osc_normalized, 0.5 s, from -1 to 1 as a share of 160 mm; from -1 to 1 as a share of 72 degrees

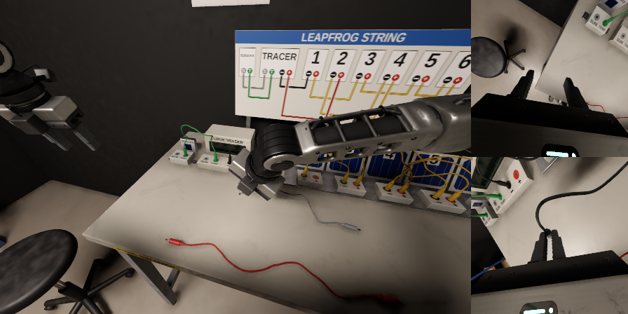R 428 -24 109, 40 21 -89, -47 -79 -40, 11. L 471 390 219, 26 0 -97, 0 -100 0, 60. Base. Head 0 37. Camera 127 0 439, 80 0 -60, 0 -100 0

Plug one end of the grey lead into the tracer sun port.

[0.335, 0.762, -0.005, -0.177, -0.162, 0.208, 0.99, 0.000, 0.000, 0.000, 0.000, 0.000, 0.000, -0.09, 0.000, 0.000, 0.000, 0.000, 0.000]
